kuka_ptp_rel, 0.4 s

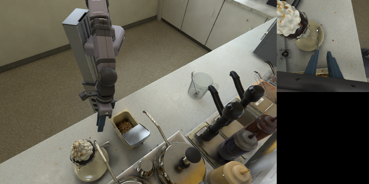R joints 69 41 87 -25 41 -79, 189 -539 138, -17 -33 -93, -48 85 -21, 26. Torso joints 910. Camera 402 -811 806, -9 60 -79, 98 17 3

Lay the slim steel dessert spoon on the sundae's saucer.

PTP_REL {A1 0.06, A2 -0.39, A3 0.35, A4 0.03, A5 -0.01, A6 -0.08}
